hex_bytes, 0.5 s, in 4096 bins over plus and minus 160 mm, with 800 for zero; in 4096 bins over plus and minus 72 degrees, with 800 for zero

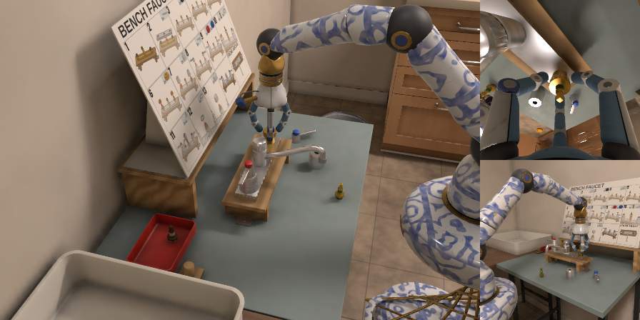R 65 758 1108, -1 100 -1, 0 1 100, 43, tips 0 -29 146, 25 15 146, -26 15 146. Base. Camera 871, -1 61 79, 100 2 0

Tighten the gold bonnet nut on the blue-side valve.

7FB7F98068057FF16BB2F800800800800800800800800800800800800
